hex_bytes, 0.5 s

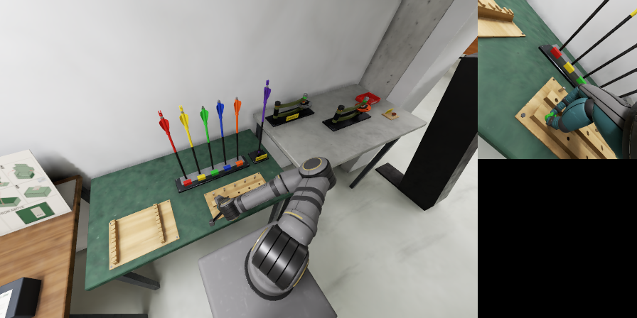R -85 795 372, 0 100 0, -43 0 90, 0, tips 13 30 105, 13 47 106, 5 37 62. Base. Camera 824, 0 76 65, 100 0 0

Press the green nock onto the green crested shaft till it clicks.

8027FF6FF800800800FFF8008008008008008008018027D4800800800
